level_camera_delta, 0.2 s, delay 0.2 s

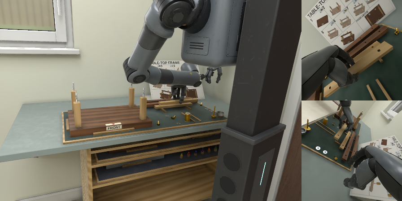R 429 271 1386, 0 100 -1, -96 0 -27, 44, tips 17 16 124, 26 77 125, 6 77 124, -13 40 67. L 179 350 1173, 0 100 0, 37 0 -93, 22, tips 17 -27 123, 25 -66 124, 6 -65 125, -13 -41 58. Base. Camera 432, 1 29 96, 100 -4 0

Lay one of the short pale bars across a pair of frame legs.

R500499499500500500501t500500500i500500500m500500500r500500500 L445404476499522500485t502478493i499511496m500512495r500500500 B500500500
